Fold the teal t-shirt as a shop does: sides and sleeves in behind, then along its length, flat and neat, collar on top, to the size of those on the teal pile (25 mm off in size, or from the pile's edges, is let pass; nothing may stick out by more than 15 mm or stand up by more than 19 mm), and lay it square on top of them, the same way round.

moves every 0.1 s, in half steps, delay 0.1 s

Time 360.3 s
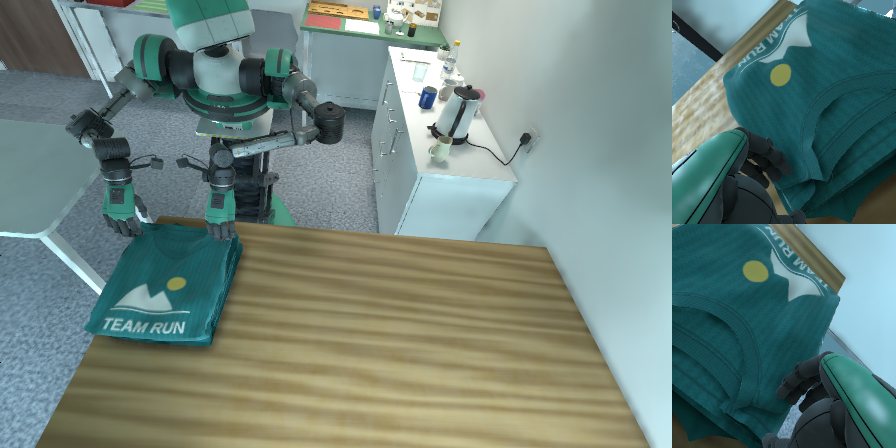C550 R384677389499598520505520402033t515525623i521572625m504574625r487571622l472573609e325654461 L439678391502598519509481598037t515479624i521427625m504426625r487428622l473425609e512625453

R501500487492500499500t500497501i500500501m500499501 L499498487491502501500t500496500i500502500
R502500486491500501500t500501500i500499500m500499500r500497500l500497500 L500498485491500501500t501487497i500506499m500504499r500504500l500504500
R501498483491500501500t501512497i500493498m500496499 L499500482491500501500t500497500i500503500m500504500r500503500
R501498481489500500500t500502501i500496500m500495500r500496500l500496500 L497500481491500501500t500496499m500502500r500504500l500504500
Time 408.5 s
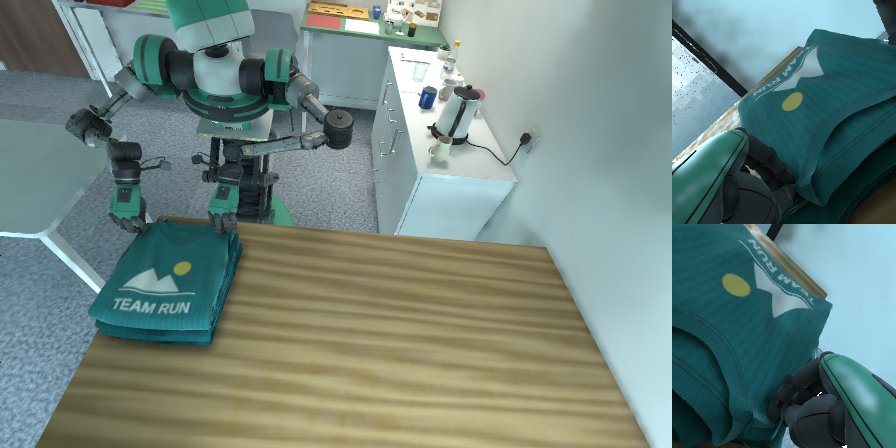C550 R382684391500600500505500400000t515561614i522546622m504549622r487549622l473551609e318659469 L437685395498599486513514598000t515453621i520440626m504446624r487449622l472447609e520634459

R500500500t505509495i498489495m501495498r500499500l500499500
hold
Rt505509495
Rt504510495l500499500
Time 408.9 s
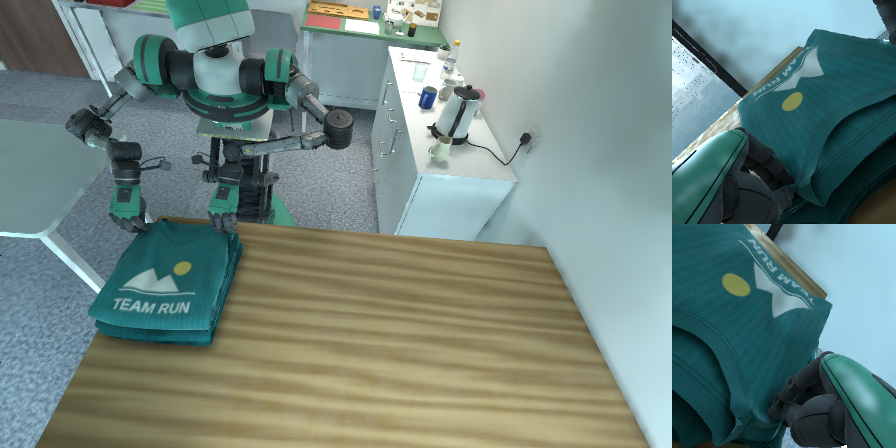C550 R382684391500600500505500400000t515561615i523544622m504549623r487548622l472550609e318659469 L437685395498599486513514598000t514453621i518440626m503446624r487450622l472448609e520634459

Ri496492496m501495497
hold
Rt503510493m501494497r500499500
Ri496490495
hold
R499498502497500501500 L500496500498500499500
R499494502494500500500t504509494i497488494 L499494502496500500500
